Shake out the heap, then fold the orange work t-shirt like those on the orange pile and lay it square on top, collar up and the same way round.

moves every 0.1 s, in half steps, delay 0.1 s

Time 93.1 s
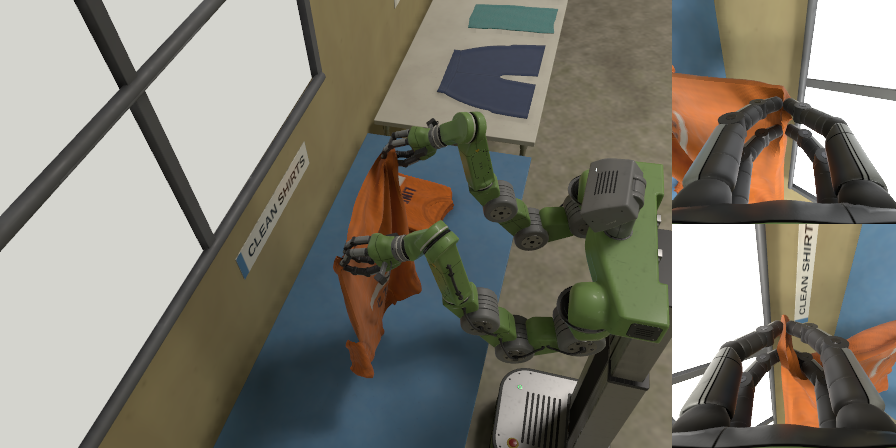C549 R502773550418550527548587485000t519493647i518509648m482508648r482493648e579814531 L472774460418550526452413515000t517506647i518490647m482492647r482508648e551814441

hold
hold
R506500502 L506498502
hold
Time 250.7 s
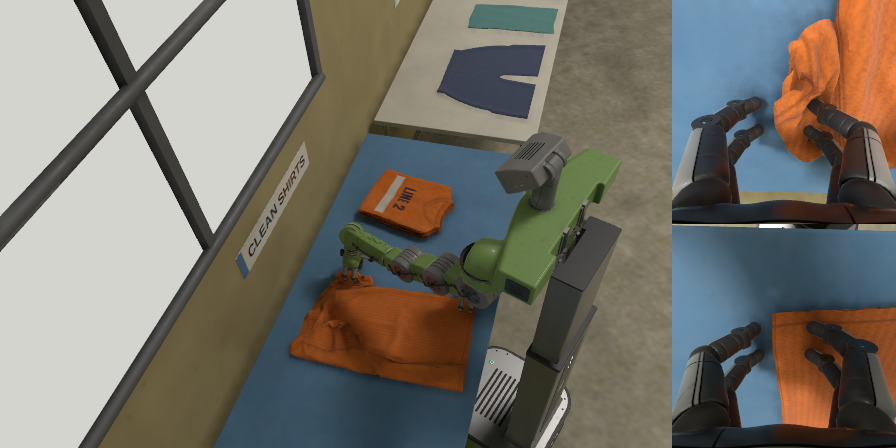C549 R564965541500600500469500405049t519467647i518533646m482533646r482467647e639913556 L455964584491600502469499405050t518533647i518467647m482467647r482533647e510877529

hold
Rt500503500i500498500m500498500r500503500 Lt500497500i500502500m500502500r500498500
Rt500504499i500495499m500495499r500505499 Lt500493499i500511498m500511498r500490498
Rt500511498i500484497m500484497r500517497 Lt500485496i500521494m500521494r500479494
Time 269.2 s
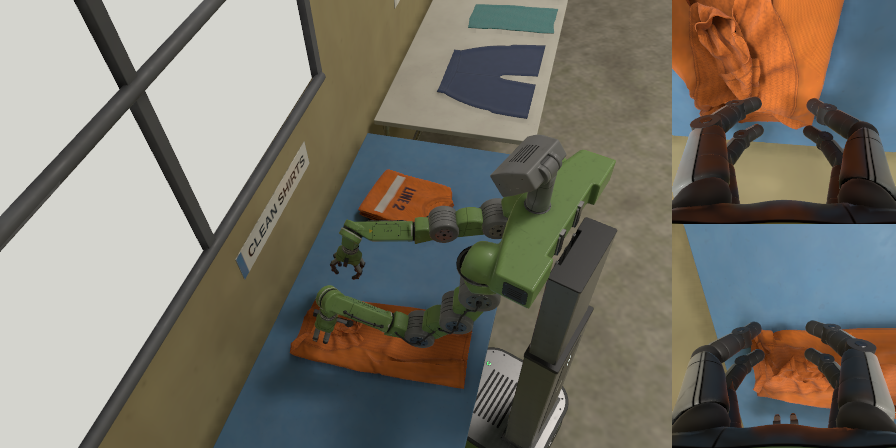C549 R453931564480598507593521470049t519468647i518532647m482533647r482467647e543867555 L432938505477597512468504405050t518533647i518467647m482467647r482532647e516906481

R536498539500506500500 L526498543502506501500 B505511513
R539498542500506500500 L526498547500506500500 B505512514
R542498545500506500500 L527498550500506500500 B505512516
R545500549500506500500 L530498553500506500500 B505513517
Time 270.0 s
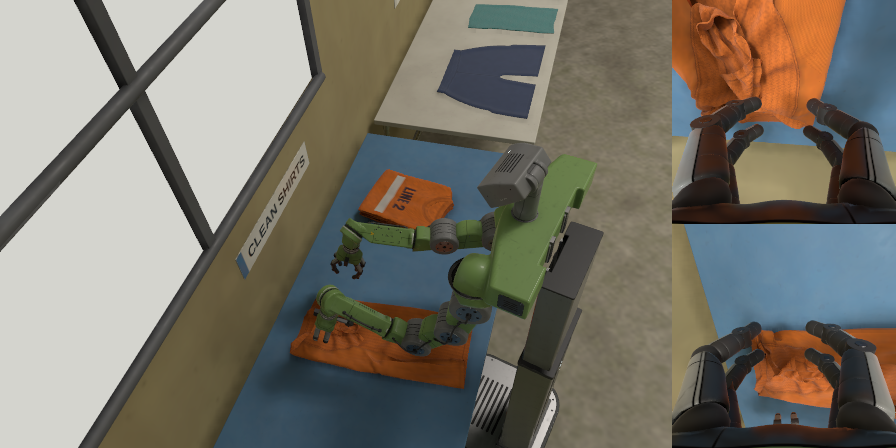C549 R453931564480598506593521469049t519468647i518532647m482533647r482467647e542879551 L432938505477597512468504405050t518533647i518467647m482467647r482532647e513908474

R550498557500508500500 L533498561502508501500 B507515519
R552498558501508498500 L534498564502508501500 B507516520
R551500556501508498500 L535498562500508500500 B507516520
R549500555500508500500 L533498561501508498500 B506515519
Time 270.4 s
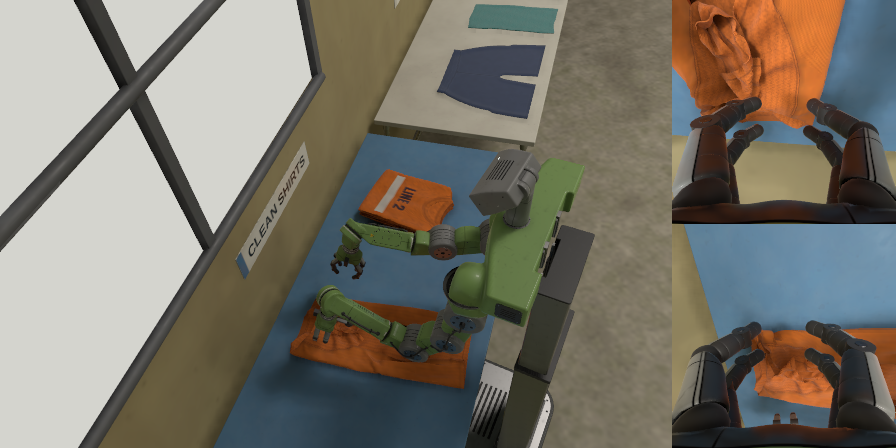C549 R453931564480598507593521469049t519468647i518532647m482533647r482467647e541883549 L431938505477597512468504405050t518533647i518467647m482467647r482532647e511908469

R549498555500508500500 L532498559501508498500 B506515519
R549498555501506498500 L534498559500508500500 B506515519
R548500550501506498500 L533498557502508501500 B506515518
R545500549500508500500 L529498555502506501500 B506514517
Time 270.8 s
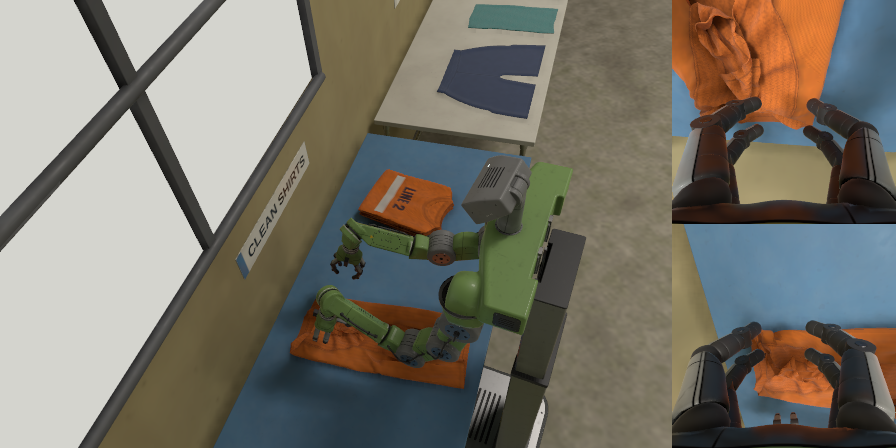C549 R453931564480598506593521470049t519468647i518532647m482533647r482467647e540886545 L432938505477597512468504405050t518533647i518467647m482467647r482532647e509908465

R541498547500508500500 L529498551500506500500 B506513516
R538498544501506498500 L528498548500506500500 B505512515
R537500541501506498500 L524498547500506500500 B505511514
R534500538500506500500 L524498542500506500500 B505510513
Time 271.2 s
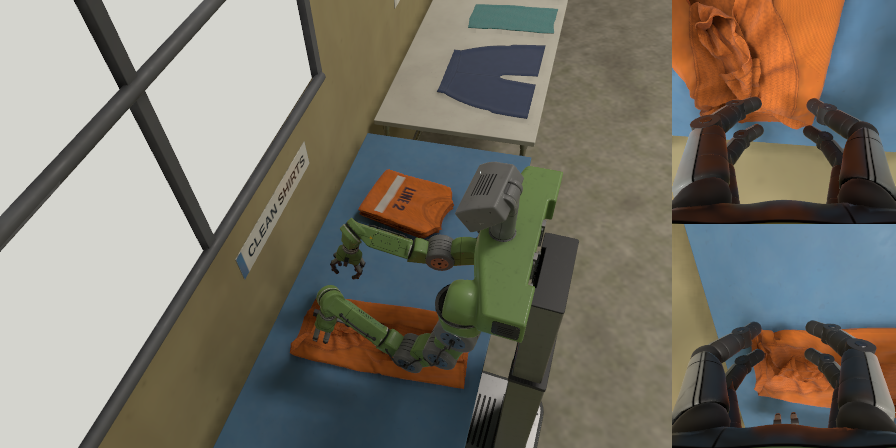C549 R453931564480598506593521469049t519468647i518532647m482533647r482467647e539888542 L431938505477597512468504405050t518533647i518467647m482467647r482532647e507908461

R531498535500504500500 L521498537502506501500 B504510512
R528500531500504500500 L519498532502504501500 B503509511
R525498523502504501500 L517498527500504500500 B503507510
R520498519 L514498523 B503506508
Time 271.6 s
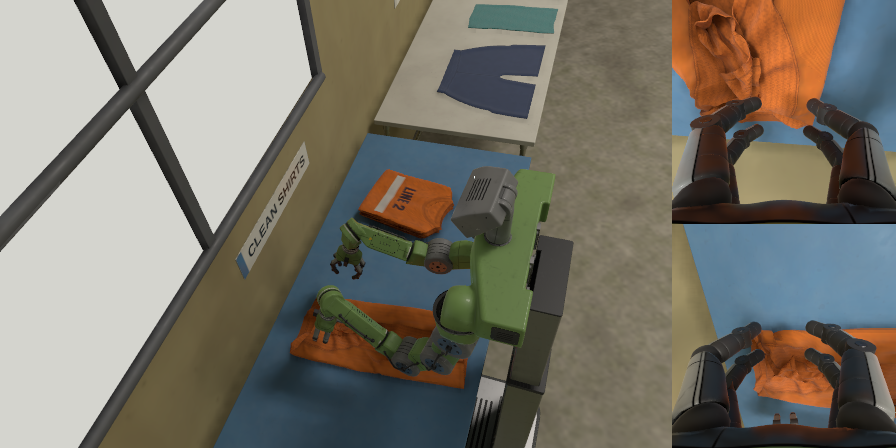C549 R453931564480598506593521469049t519468647i518532647m482533647r482467647e538890540 L431938504477597512468504405050t518533647i518467647m482467647r482532647e506908459

R517498518500502500500 L511498520500502500500 B502505506
R512500514 L507500514 B502504504
R508500508500502500500 L506500507
R506498502 L506498502 B500501501
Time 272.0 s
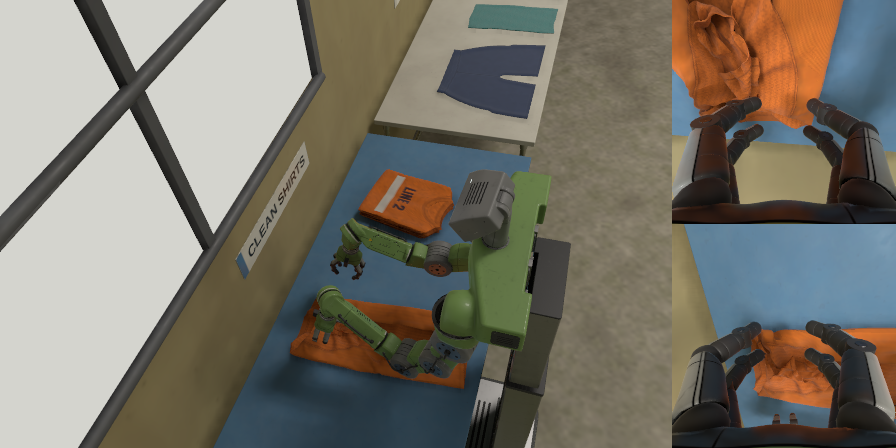C549 R453931564480598506593521470049t519468647i518532647m482533647r482467647e537890539 L431938504477597512469504405050t518533647i518467647m482467647r482532647e505908458

L504498502500502500500
hold
hold
hold
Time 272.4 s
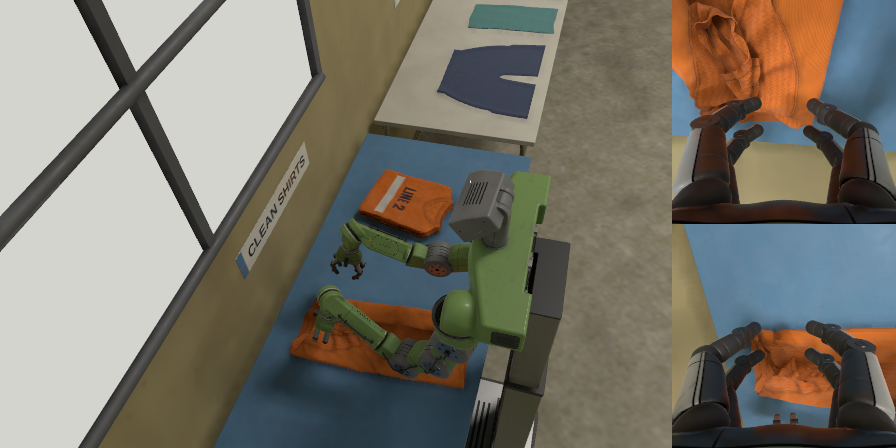C549 R453931564480598507593521469049t519468647i518532647m482533647r482467647e537890538 L431938505477597512468504405050t518533647i518467647m482467647r482532647e505908458

hold
R491500496 L490498498498516499500
R480500492499500497500 L482498497494532500500
R474500489500500496500 L476496496494538500500
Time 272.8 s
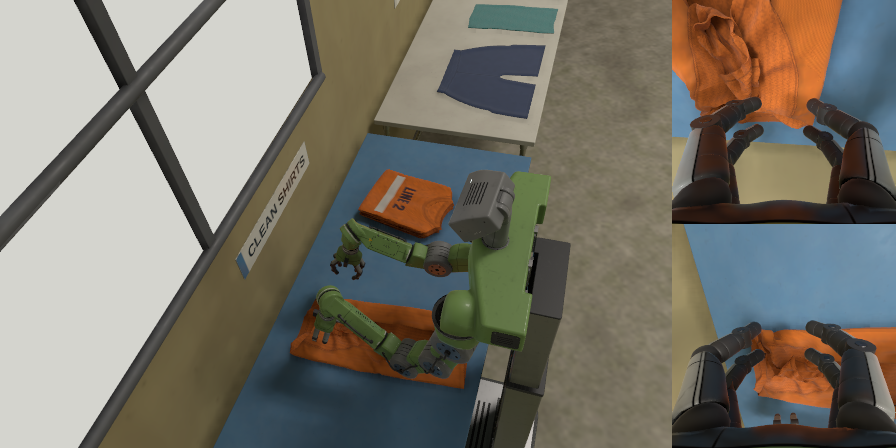C549 R452931563480598506593521469049t519468647i518532647m482533647r482467647e535889539 L430938504478597512460503408050t518533647i518467647m482467647r482532647e503906458

R476502490500500496500 L476498496494538500500
R475502492499500497500 L476496496492536499500
R475502492499500497500 L477496497491536501500
R477502493499500497500 L477496499493538501500
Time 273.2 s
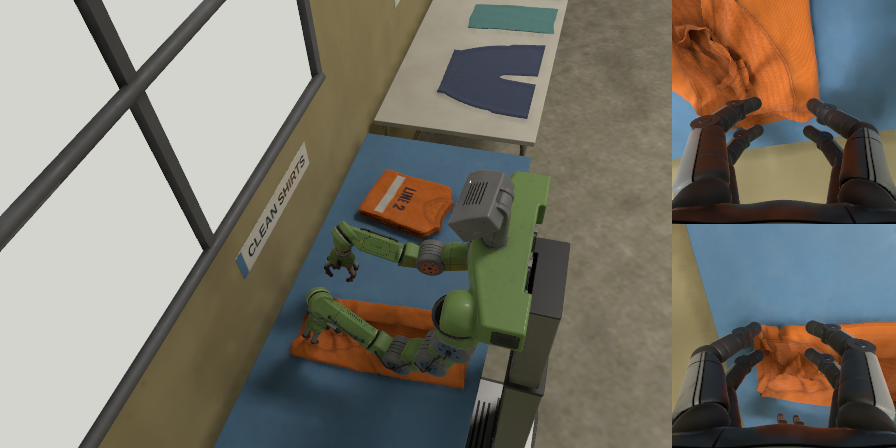C549 R446932561484598506593517469049t519468647i518532647m482533647r482467647e529887539 L424938504483598512437498423050t518533647i518467647m482467647r482532647e497903460

R478502491499500497500 L477496497494538500500
R476500490499500497500 L477496497494536500500
R475500492499500497500 L477496497494536500500
R475502492499500497500 L477498497492538499500
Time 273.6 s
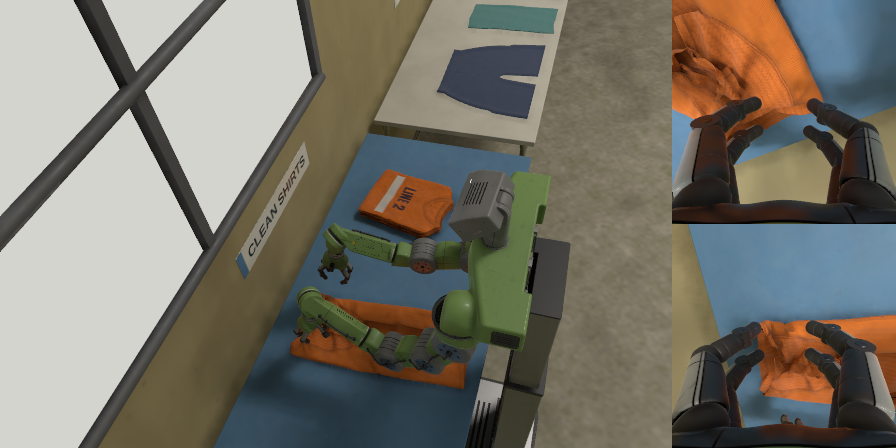C549 R440933560486599505594514469049t519468647i518532647m482533647r482467647e522884540 L419937504487598512418495443050t518533647i518467647m482467647r482532647e491899461

R476502490499500497500 L476496496492538499500
R476502490497500497500 L477496497493536501500
R476502490 L477496497493536501500
R477500493499500497500 L477496497494538500500
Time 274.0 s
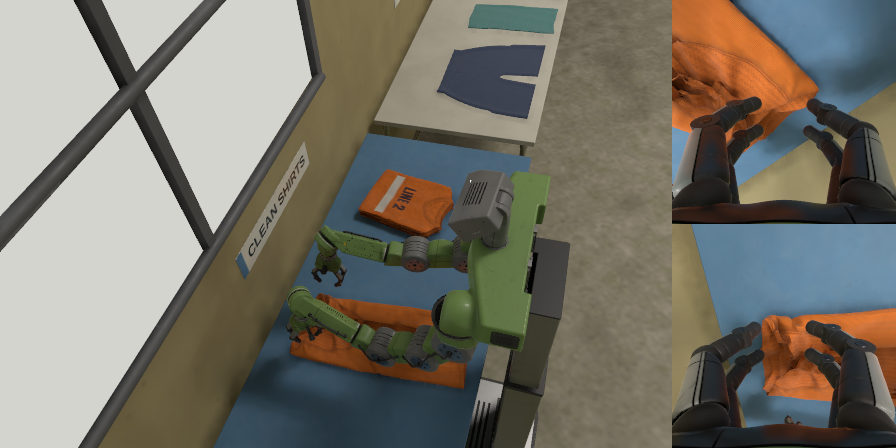C549 R434934558489599503594511469049t519468647i518532647m482533647r482467647e516881540 L414937503490599509405493469050t518533647i518467647m482467647r482532647e486894463

R477500493500500496500 L477496499494538500500
R476502490 L477498499494536500500
R476502490499498497500 L477496497494536500500
R478500491499498497500 L478496495493536501500
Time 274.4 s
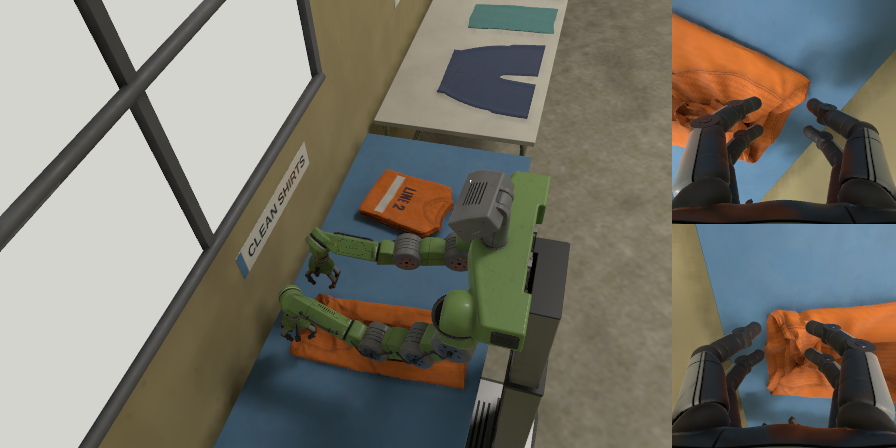C549 R429935556492600503595508469049t519468647i518532647m482533647r482467647e509877540 L408937503493600507400494497050t518533647i518467647m482467647r482532647e480887465

R477500493499500497500 L479496498491536501500
R477502493499500497500 L479496498492538499500
R478500491499500497500 L479496498494536500500
L488498497497522501500
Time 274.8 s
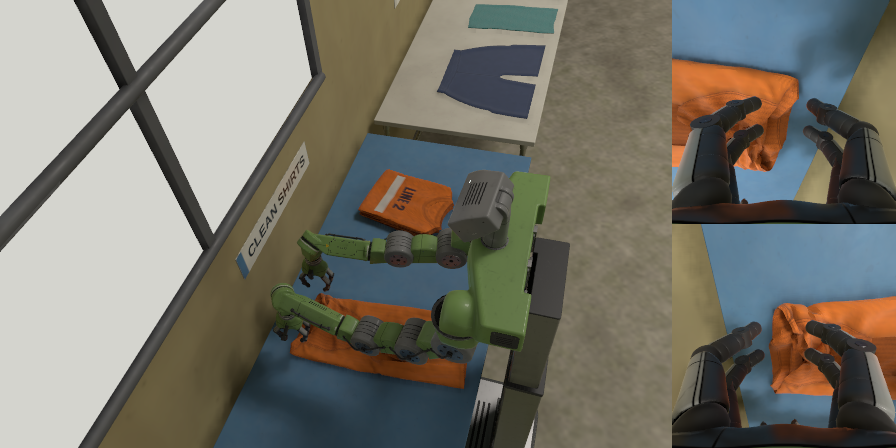C549 R423935554495600502595505469049t519468647i518532647m482533647r482467647e502872540 L403937502496600502403495525050t518533647i518467647m482467647r482532647e475880467

R499498497 L498496499
hold
hold
hold
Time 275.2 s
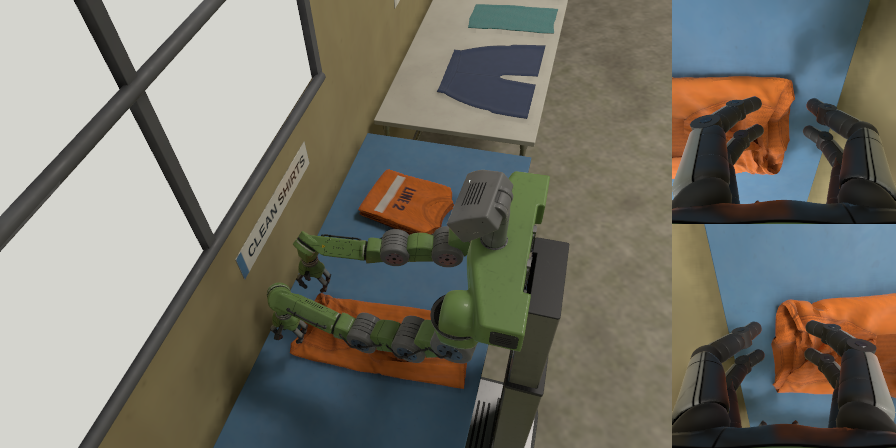C549 R422935554495600502595505469049t519468647i518532647m482533647r482467647e502871540 L401937502495600502405495531050t518533647i518467647m482467647r482532647e474880467

hold
L503500497
R503498499
L504498495
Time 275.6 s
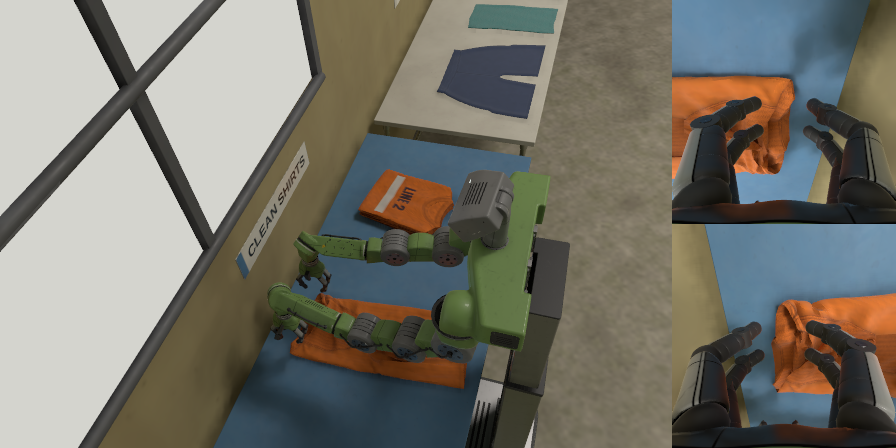C549 R422935554495600502595505469049t519468647i518532647m482533647r482467647e502871540 L402937502495600502405495531050t518533647i518467647m482467647r482532647e474880467

L503496497
hold
hold
R503502499 L503502499
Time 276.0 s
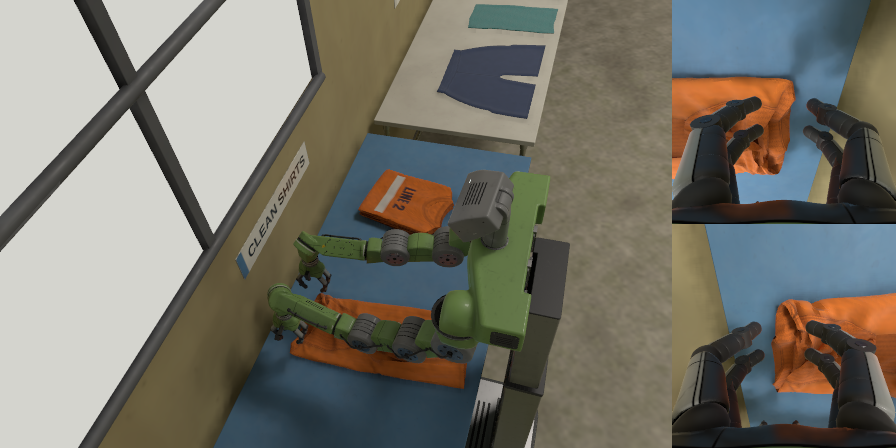C549 R422935554495600502595505469049t519468647i518532647m482533647r482467647e502871540 L402937502495600502405495531050t518533647i518467647m482467647r482532647e474880467

R503514499e495512502 L503516499e495512502
R504532500e495530502 L503532499e495530502
R504546500e495542502 L503546499e497540503
R503548499e495542502 L503548499e497540503
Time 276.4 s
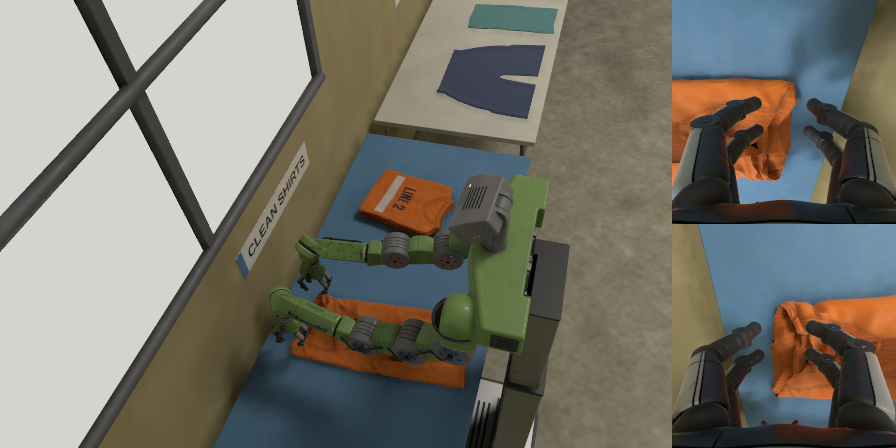C549 R422942554495600502595505469049t519468647i518532647m482533647r482467647e502877540 L402943502495600502405495531050t518533647i518467647m482467647r482532647e474886467

R503546499e495540502 L504546500e497540501
R503536499e495538502 L504536500e497538503
R504520500e495528502 L503520499e495528502
R504504500
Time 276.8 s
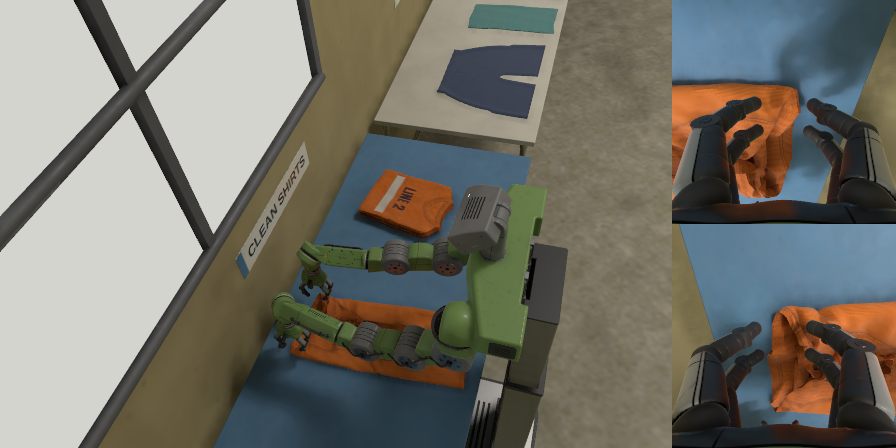C549 R422950554495600502595505469049t519468647i518532647m482533647r482467647e502886540 L402952502495600502405495531050t518533647i518467647m482467647r482532647e474895467

hold
hold
hold
hold
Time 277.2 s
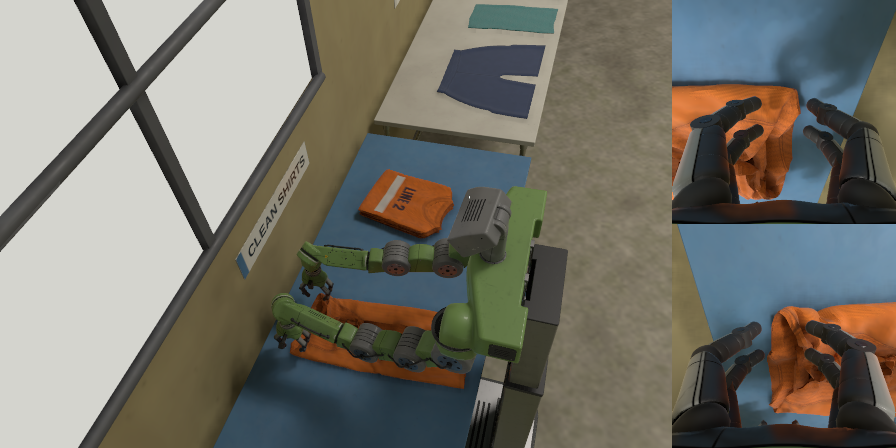C549 R422950554495600502595505469049t519468647i518532647m482533647r482467647e502886540 L402952502495600502405495531050t518533647i518467647m482467647r482532647e474895467

R498522499499500497500 L501518503499500497500
R496544498498500495500 L496538505496500494500
R494552500497500492500 L493546506496500494500
R494550500 L495542507498500495500
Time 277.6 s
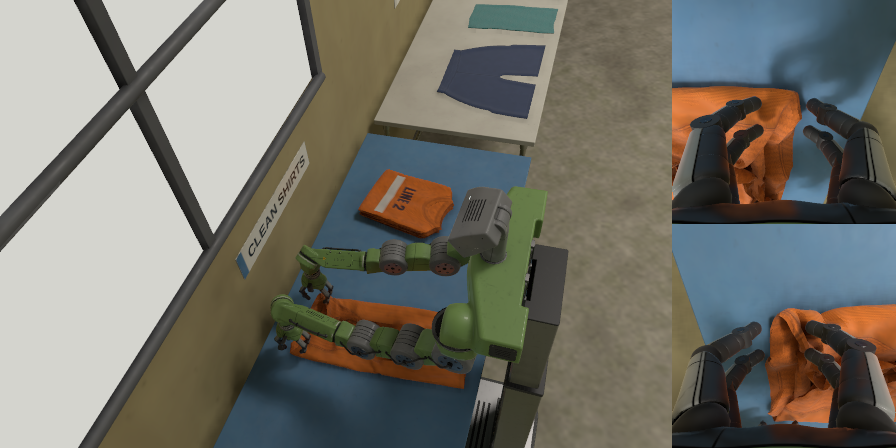C549 R421958554499600500595501469049t519468647i518532647m482533647r482467647e497884541 L400958503499600500405499531050t518533647i518467647m482467647r482532647e471889469

R498534499499502497500 L501530503
R505520498 L504516500
R507510499 L506512496e481458509
R510514498 L508510497e476440510
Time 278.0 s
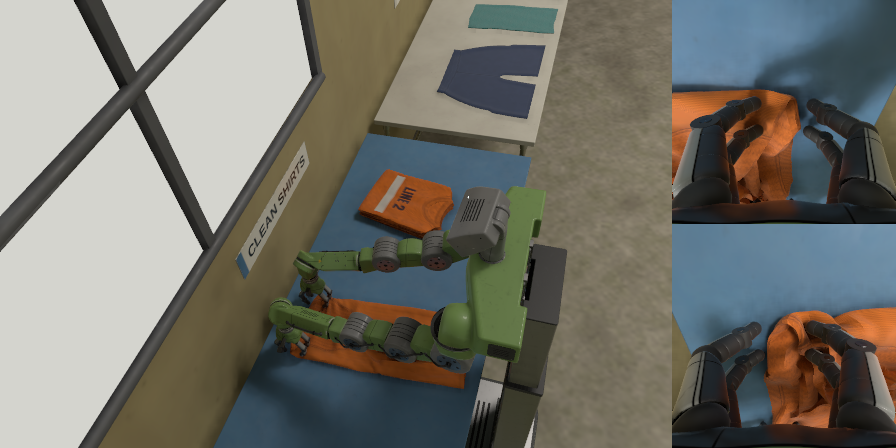C549 R420964554501600500595499469048t519468647i518532647m482533647r482467647e494882541 L400964504500600499405500531050t518533647i518467647m482467646r482532647e467881471

Ri500501500 L508506497e482458506
R504508500i500502500
R504508500
Rt500502500i500499500m500498500r500503500 Lt500498500i500502500m500502500r500498500
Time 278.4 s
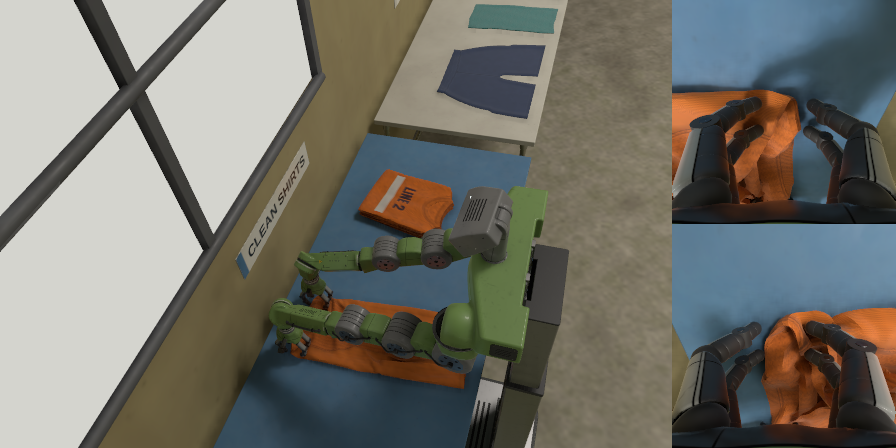C549 R420964554501600500595499469049t519468647i518532646m482533647r482467647e493880542 L400964504500600499405500531049t518533647i518467646m482468646r482532647e465874472

Rt500505499i500494499m500494499r500506499 Lt500495499i500507499m500507499r500492499
Rt500502499i500498500m500498500r500502500 Lt500498500i500502500m500502500r500498500
Rm500498501 Lt500494499i500509499m500509499r500491498
Rt500502500i500499501m500498501r500502500 L503504497t500499501i500501501m500501501r500499501
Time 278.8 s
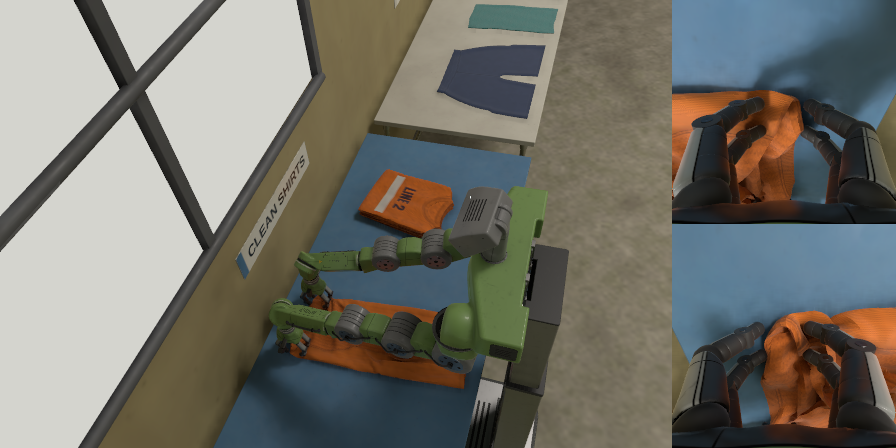C549 R420964553501600500595499469043t519470646i518530646m482531646r482470647e493881542 L400964504500600499405500531042t518529646i518471646m482471646r482528646e465874472

Rt500503500i500497500m500497500r500505499 Lt500498500i500503500m500503500r500496500
Rt500511498i500485497m500485497r500517496 Lt500493499i500510499m500510498r500490498
Rt500501500i500499500m500499500r500501500 Lt500491498i500512498m500513498r500487497
Rt500508498i500490498m500489498r500510498 Lt500490498i500513497m500514497r500487496
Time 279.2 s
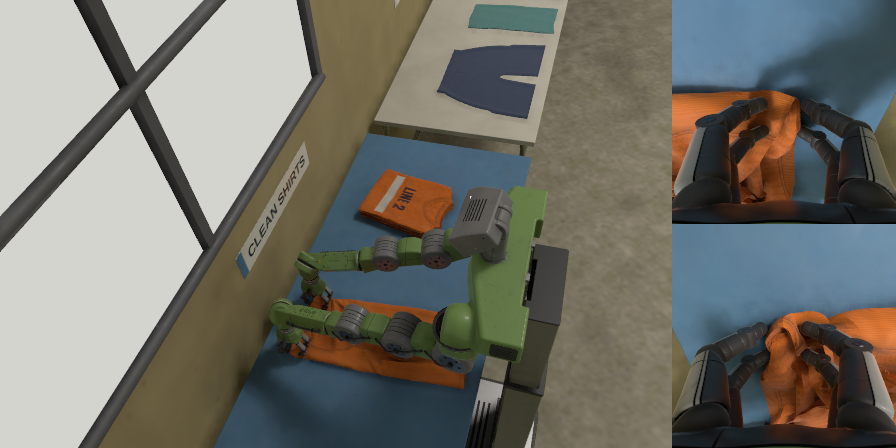C549 R420965553501600499595499469028t519477645i518522644m482524645r482480645e493881542 L400965504500600499405500531026t518522645i518479645m482479645r482519645e465874472

Rt500513496i500483495m500482495r500516495 Lt500488497i500516495m500517495r500484495
Rr500519494 Lt500493499i500509498m500510498r500491498
Rt500517493i500476490m500475490r500524489 Lt500497500i500504500m500505500r500496500
Rt500510498i500486496m500486496r500514495 Li500498502m500501501r500500501
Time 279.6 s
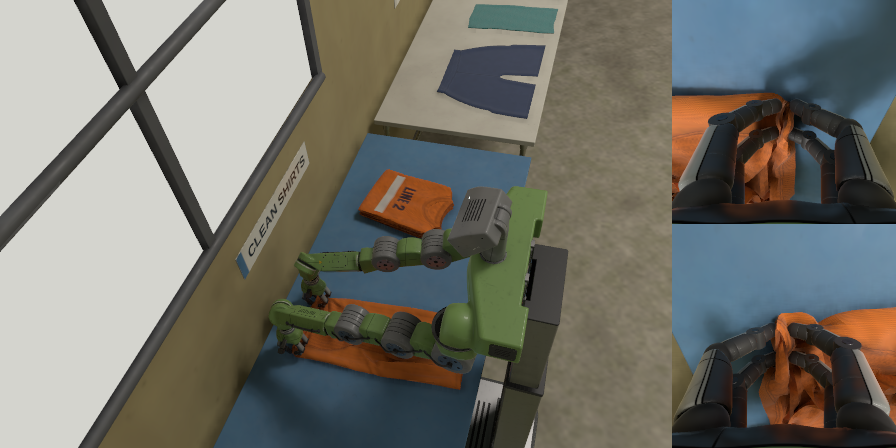C549 R420965554501600500595499469004t519489642i518509641m482510641r482492641e494881542 L400965504500600500405500531007t518513644i518490642m482487644r482510643e465874472

Rt500504500i500494499m500493499r500507498 Lt500501501i500497502m500501501r500500501
Rt500501501i500499501m500498501r500503500 Lt500501501i500497502m500500501r500501501
Rt500500501i500500501m500499501r500501501 Lt500502501i500496502m500499501r500501501
Ri500501502m500500501r500501501 Lr500501501
Rt500498502i500504503m500503502r500497502 Lt500502501i500496502m500497501r500503501
Rr500499501 Lr500502501
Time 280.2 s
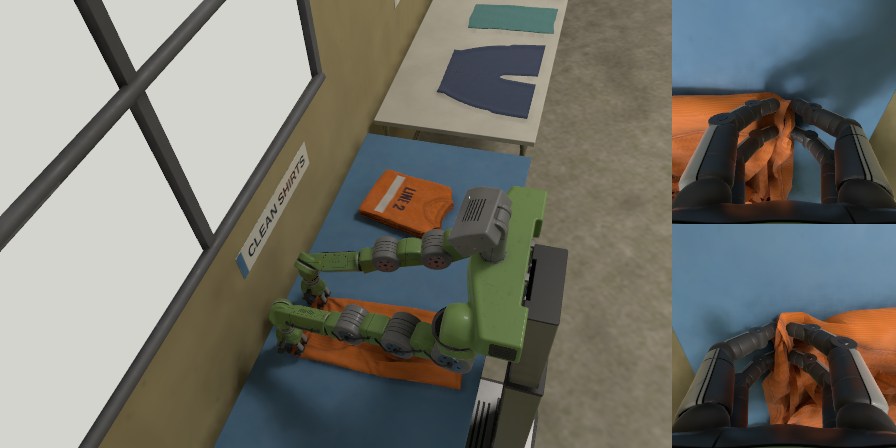C549 R420965554500600500595500469007t519487645i518510644m482511644r482489645e494881541 L399965504500600500405500531013t518516646i518487644m482486645r482515646e465874472

Rt500505499i500495499m500494499r500507498 Lt500493498i500508498m500510497r500489496
Rt500510496i500488495m500487495r500515494 Lt500484493i500520491m500522490r500476489
Rt500508497i500491497m500490497r500511496 Lt500479489i500527485m500529484r500469483
Rt500513494i500482492m500482492r500519491 Lt500474485i500535477m500538475r500463475
Rt500519490i500474486m500473485r500528484 Lt500473484i500536475m500539473r500462473
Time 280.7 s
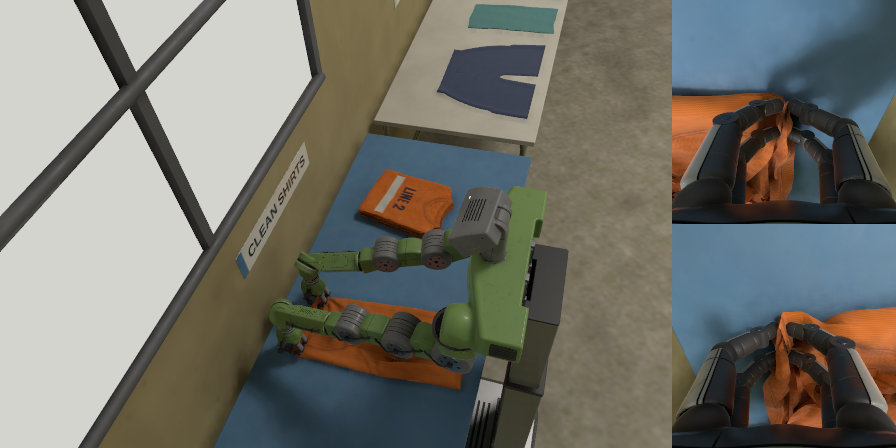C549 R420965554500600500595500469002t519490645i518508644m482509644r482492645e494881541 L400965504500600500405500531001t518510644i518493643m482490643r482508643e465874472

Rt500527483i500464475m500463474r500538473 Li500536474m500540472r500462472
Rt500529482i500462472m500461472r500540470 Lt500473483
Rt499529481m500460471
Rr500540470
Ri500461472
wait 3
R512492498 L510494496e526580489
R517482496 L520484493e543614481
R523478492 L531476489e539588484
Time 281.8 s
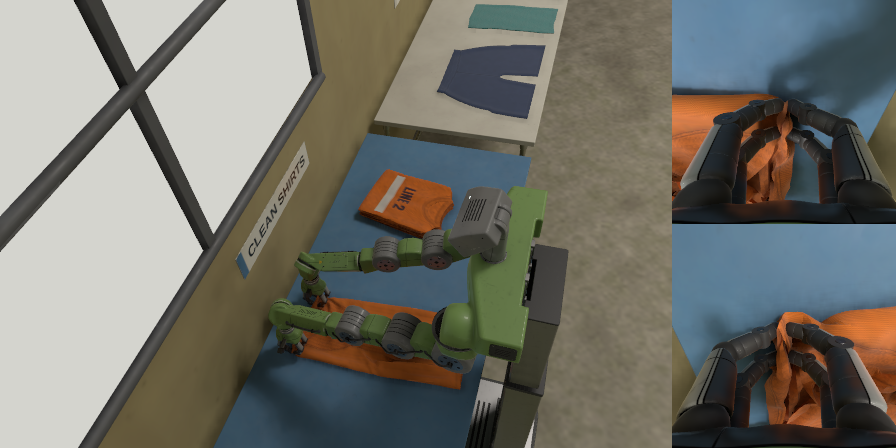C549 R421964554500600500595500468001t519491644i518508643m482509644r482492644e496884541 L400964504500600500405500531001t518509644i518492643m482490643r482508643e470887469

R525470493 L531468489
R527470492 L530470491i500537473
R523470492 L529470493
R527468492501498503500 L532466490501498503500
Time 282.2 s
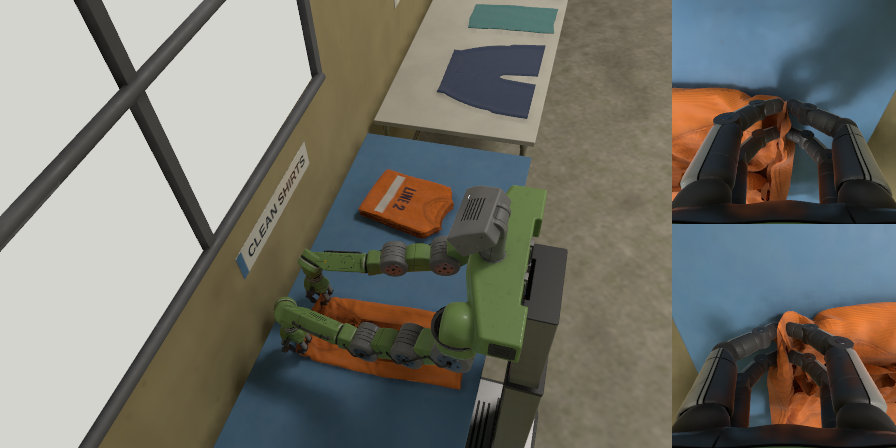C549 R425958552500600500595500468001t519491644i518508643m482509644r482492644e502888540 L405958502499600500405499531001t518509644i518492643m482491644r482508643e476897467

R540464488502498510500 L543462485503498508500
R551460486504498512500 L554458484504500512500
R554458485504500512500 L559454483503500514500
R552458485505500513500 L557454482504498512500
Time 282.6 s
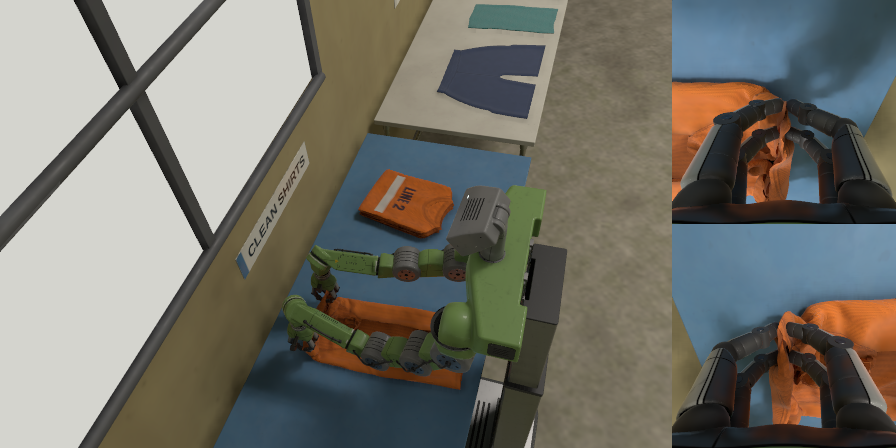C549 R433950550493600502595508470001t519491644i518507643m482509644r482492644e516895537 L414950499492600502405492530001t518509644i518492643m482491644r482508643e487909462

R549460486505498513500r500540469 L554456484504498512500
R548460488504498512500 L552458485504500512500
R548460488504498512500 L552458485504500512500
R549462486504498512500 L554458485504498512500
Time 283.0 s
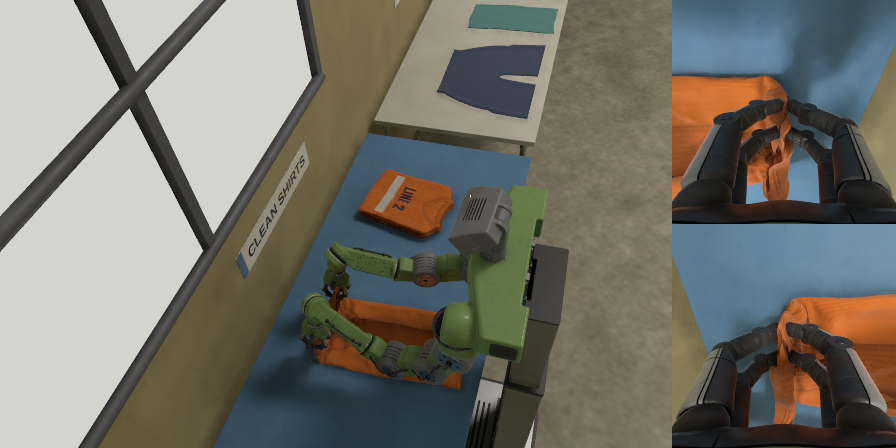C549 R443942547482598505594519471001t519491644i518507643m482509644r482492644e531900534 L425941496482598505406481529001t518509644i518493643m482491644r482508643e498916458

R550460484503500514500 L555456486503498514500
R549460486505500515500i500462472 L554456484503500514500
R549460486505498513500 L553456483504500512500
R549460486504498512500 L554458485504498512500
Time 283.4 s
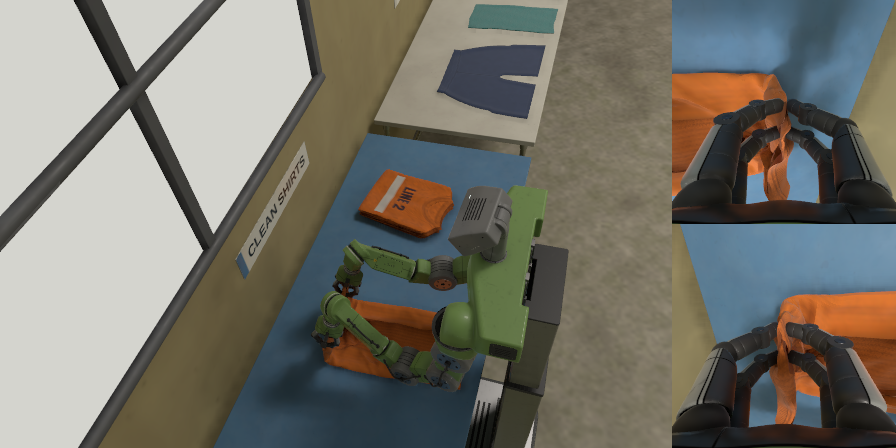C549 R453933544471595508591530472001t519491644i518507643m482509644r482492644e544903531 L436932493471595508409470528001t518509644i518493643m482491644r482508643e508918454

R547460487504498512500 L554458485503498514500
R547460487504498512500 L552458485503498514500
R549460486504500512500 L552456485504498512500
R549460486505500513500e550512495 L554456485504500512500
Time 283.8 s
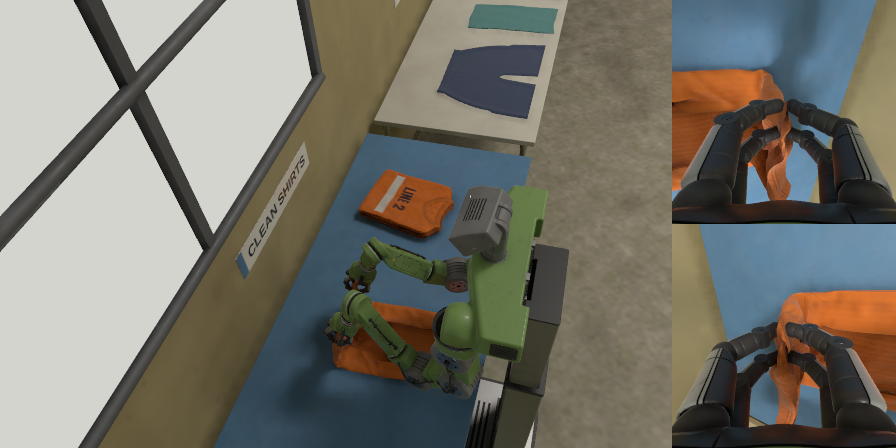C549 R463924541462592510588540474000t519491644i518507643m482509644r482492644e556904530 L447922490461592510412460525001t518509644i518493643m482491643r482508643e518918450

R549462486505498513500e547514496 L554458484503500514500
R549462486504498512500 L553458483505500515500
R549462486504500512500 L550458484505498513500
R547460485505500513500 L552460485504498512500
